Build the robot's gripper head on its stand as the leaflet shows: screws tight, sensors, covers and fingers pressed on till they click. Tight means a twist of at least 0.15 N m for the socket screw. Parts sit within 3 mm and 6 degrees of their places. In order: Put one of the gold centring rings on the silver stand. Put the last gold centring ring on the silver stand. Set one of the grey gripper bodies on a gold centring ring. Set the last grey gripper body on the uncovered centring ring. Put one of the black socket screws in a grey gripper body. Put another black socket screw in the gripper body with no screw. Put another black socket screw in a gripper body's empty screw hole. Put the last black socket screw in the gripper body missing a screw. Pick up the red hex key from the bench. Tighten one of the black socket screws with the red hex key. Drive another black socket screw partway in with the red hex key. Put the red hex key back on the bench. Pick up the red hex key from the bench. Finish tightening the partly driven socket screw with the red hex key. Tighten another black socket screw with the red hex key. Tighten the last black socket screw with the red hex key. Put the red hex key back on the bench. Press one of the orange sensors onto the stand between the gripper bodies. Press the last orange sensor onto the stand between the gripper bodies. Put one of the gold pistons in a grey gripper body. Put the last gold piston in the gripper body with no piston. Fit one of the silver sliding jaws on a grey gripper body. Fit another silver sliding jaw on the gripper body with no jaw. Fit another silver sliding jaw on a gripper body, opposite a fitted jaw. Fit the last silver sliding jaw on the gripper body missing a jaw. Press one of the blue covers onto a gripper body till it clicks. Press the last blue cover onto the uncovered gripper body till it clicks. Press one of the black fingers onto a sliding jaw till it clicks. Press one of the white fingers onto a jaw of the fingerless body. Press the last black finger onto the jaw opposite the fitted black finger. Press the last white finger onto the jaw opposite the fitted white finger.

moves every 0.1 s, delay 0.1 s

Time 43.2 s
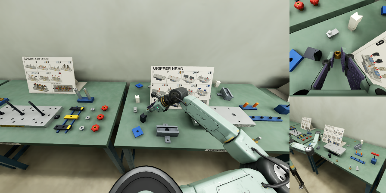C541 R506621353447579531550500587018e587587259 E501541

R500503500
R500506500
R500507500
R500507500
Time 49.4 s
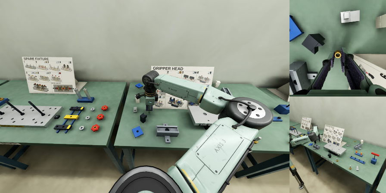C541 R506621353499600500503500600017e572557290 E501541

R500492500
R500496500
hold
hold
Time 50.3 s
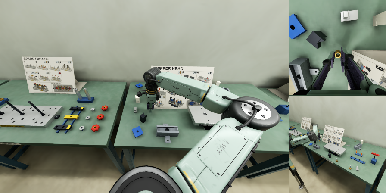C541 R509618352500600500503500600017e573556288 E501541

R541489493
R546488492
R547488492
R547488492
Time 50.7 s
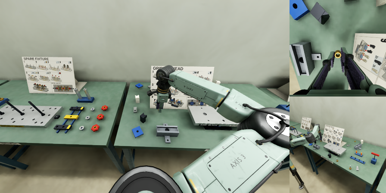C541 R528613348499600500503500600017e580556272 E501541

R547488492
R549487492
R549487492
R548488491
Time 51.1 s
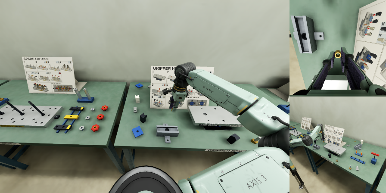C541 R549607345499600500503500600017e584555261 E501541

R547491491
R548493492
R548496492
R548499491
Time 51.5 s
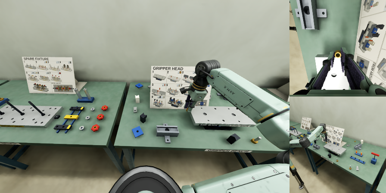C541 R567604342499600500503500600017e585556254 E501541

R544500492
R537500494
R525500496
R515500497
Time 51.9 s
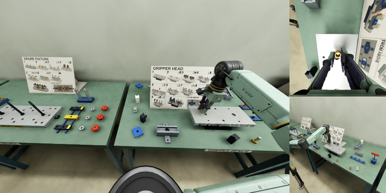C541 R587603338499600500503500600017e586558249 E501541

R507500499
hold
hold
hold
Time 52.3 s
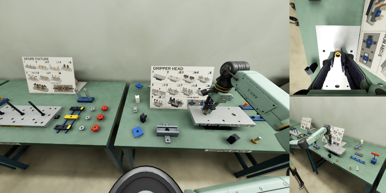C541 R589603338499600500503500600017e586558249 E501541

hold
hold
hold
R499500500
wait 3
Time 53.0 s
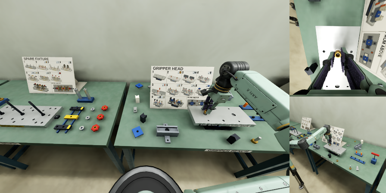C541 R589603338500600500503500600017e586558249 E501541

R500503500
R499507500
R499508500
R500507500
R500507500
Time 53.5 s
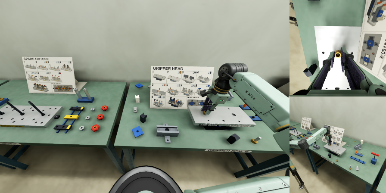C541 R589606338499600500503500600017e587559248 E501541

R500507500
R500505500
hold
hold
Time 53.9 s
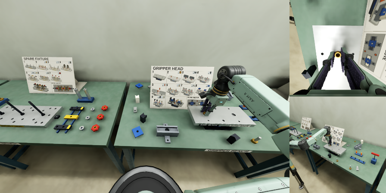C541 R589608338500600500503500600017e587560248 E501541

R500501500500500500512
hold
hold
hold
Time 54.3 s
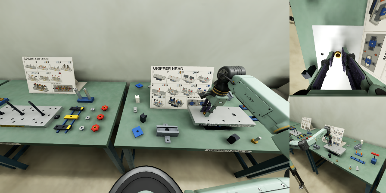C541 R589608338499600500503500600030e587560248 E501541

hold
hold
R500492500
R500478500
R499476500
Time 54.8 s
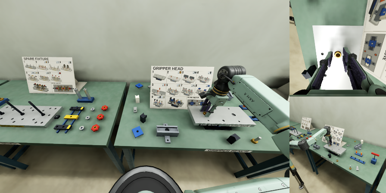C541 R589607338499600500503500600030e587559248 E501541

R499486500
hold
hold
hold
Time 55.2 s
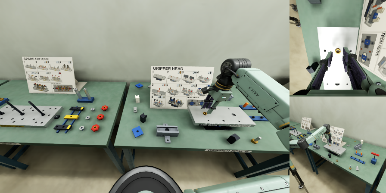C541 R589601338500600500503500600030e586556249 E501541

B500499500
B501497500
B502493500
B503488500
B504484500
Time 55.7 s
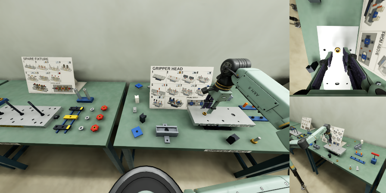C541 R589601338500600500503500600030e587556249 E501541

B505481500
B506478500
B507474500
B508470500
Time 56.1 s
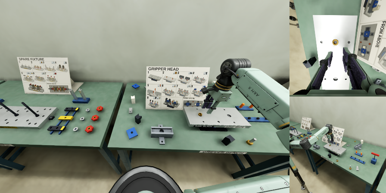C541 R589601338500600500503500600030e586556249 E501541

B509467500
B510466500
B510464500
B511461500
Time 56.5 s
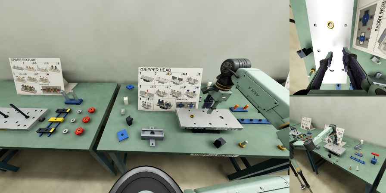C541 R589601338500600500503500600030e586556249 E501541

B511458500
B512458500
B512456500
B512455500
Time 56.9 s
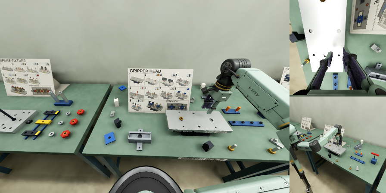C541 R589601338500600500503500600030e589556249 E501541

B512455500
B512455500
R500500500 B512455500
B512456500
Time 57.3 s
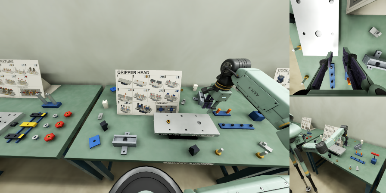C541 R589601338500600500503500600030e586556249 E501541

B512458500
B512458500
B511460500
B510462500
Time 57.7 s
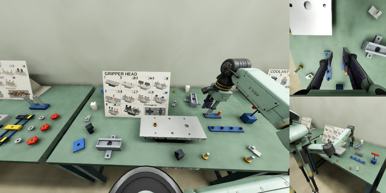C541 R589601338499600500503500600030e588556249 E501541

B510464500
B509467500
B508470500
B507473500
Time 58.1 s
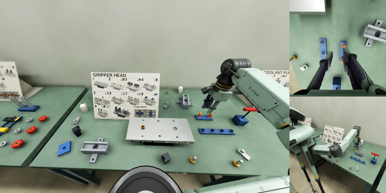C541 R589601337499600500503500600030e587556249 E501541

B506476500
B506480500
B505483500
B504487500
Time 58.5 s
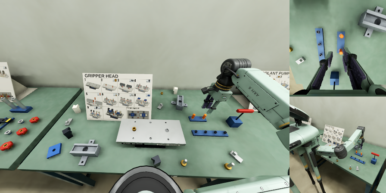C541 R589601338499600500503500600030e586556249 E501541

B502491500
B501495500
hold
hold
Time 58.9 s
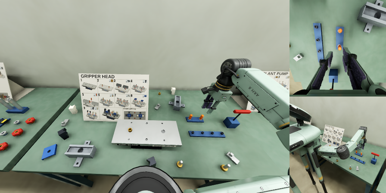C541 R589601338499600500503500600030e586556249 E501541

hold
hold
hold
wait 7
R496500505500500500504
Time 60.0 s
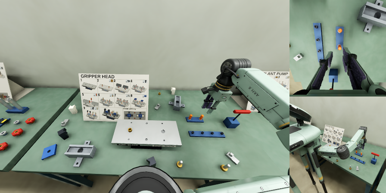C541 R589601338500600500503500600030e586556249 E501541

R491502510
R483505519
R476508528
R471509535
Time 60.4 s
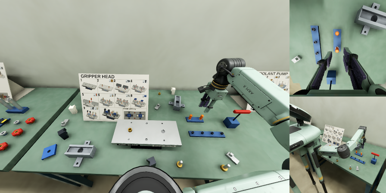C541 R585602342499600500503500600034e585556253 E501541

R468510538
R465510540
R465510539
R465511540
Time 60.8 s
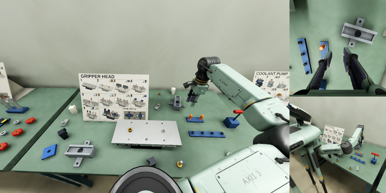C541 R572606358500600500503500600034e582557269 E501541

R466511540
R465511540
R465510540
R466510540
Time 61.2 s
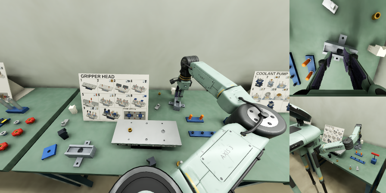C541 R557611375499600499503501600034e574559287 E501541

R466511540
R466512539
R467512538
R470511535
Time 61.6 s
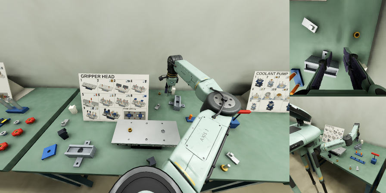C541 R542615392499600499503501600034e561562305 E501541

R474509530
R483506521
R491503512
R496501506
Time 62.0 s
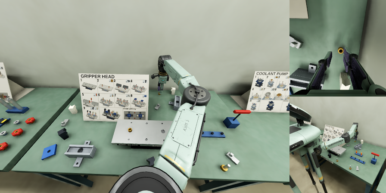C541 R531619405499600499503501600034e547565316 E501541

hold
hold
hold
hold
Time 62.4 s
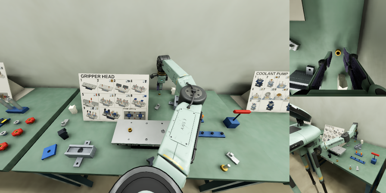C541 R530620406500600500503500600034e546565318 E501541

hold
R501500500
hold
R501500500
hold
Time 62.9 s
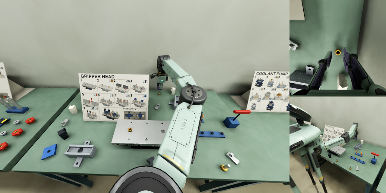C541 R530620406500600500503500600034e546565317 E501541

hold
R501504500
R501508501
R501509501
R500507500
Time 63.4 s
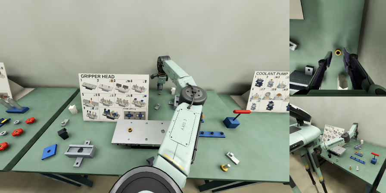C541 R530621406500600500503500600034e546566318 E501541

R500507499
R500508500
hold
hold
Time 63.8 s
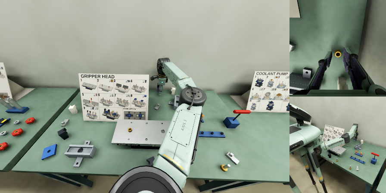C541 R531624406500600500503500600034e546568318 E501541

hold
R500500500500500500466
hold
hold
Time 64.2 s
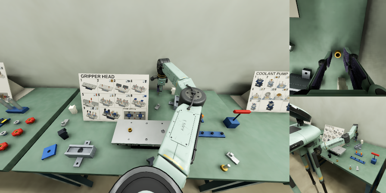C541 R530625407499600500503500600029e546568318 E501541

hold
hold
hold
hold
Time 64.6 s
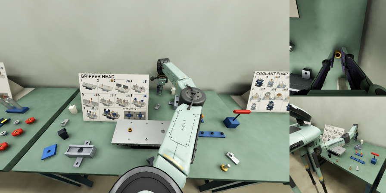C541 R530625407500600500503500600018e546568318 E501541

hold
hold
hold
R500498500
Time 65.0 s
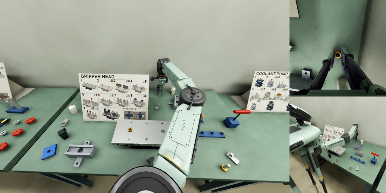C541 R530625407499600500503500600018e546568318 E501541

R500495500
R500490500
R500487500
R500487500
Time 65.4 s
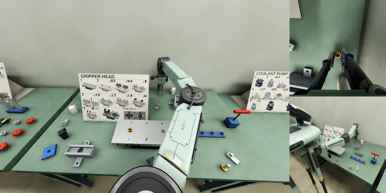C541 R531622407500600500503500600018e546567318 E501541

R500490500
R500494500
hold
hold
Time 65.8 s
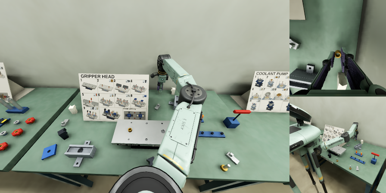C541 R530618407499600500503500600018e545565318 E501541

hold
R500495496
R499488492
R499477485
R498467479
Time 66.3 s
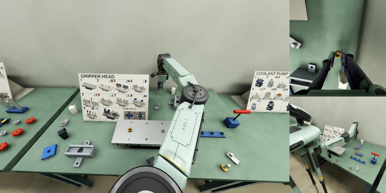C541 R530616405500600500503500600018e547563316 E501541

R498459474
R498455471
R498455468
R497459466
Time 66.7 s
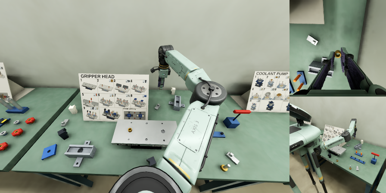C541 R529600395500600501503499600018e554554309 E501541

R496468461
R496478457
R496488451
R496496448
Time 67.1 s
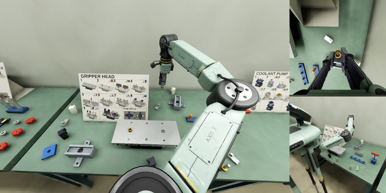C541 R528586378500600501503499600018e563546297 E501541

R496502446
R495506446
R495511446
R496515447
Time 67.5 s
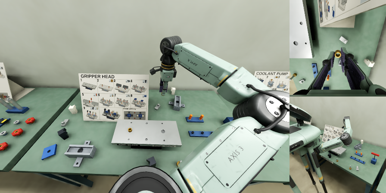C541 R526586355500600501503499600018e573545280 E501541

R496518447
R495520449
R495521449
R495521449
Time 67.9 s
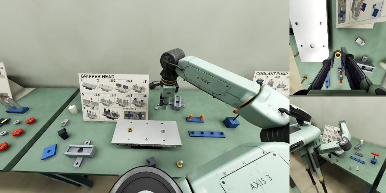C541 R524593333500600501503499600018e581548264 E501541

R496519453
R497515462
R497511473
R498507484
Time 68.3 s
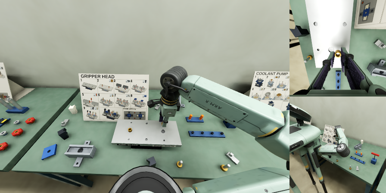C541 R522601314500600501503499600018e585553250 E501541

R499503493
R500501498
hold
hold
R500504500
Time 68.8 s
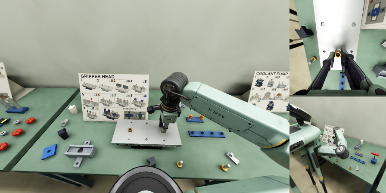C541 R522603309500600500503500600018e586555246 E501541

R501507500
R501508500
R500508500
R500507500
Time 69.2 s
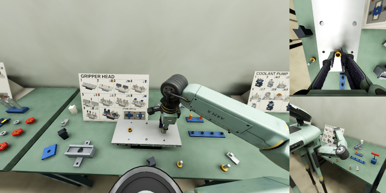C541 R522606309499600500503500600018e586556246 E501541

R500507500
hold
hold
R500502500500501500512
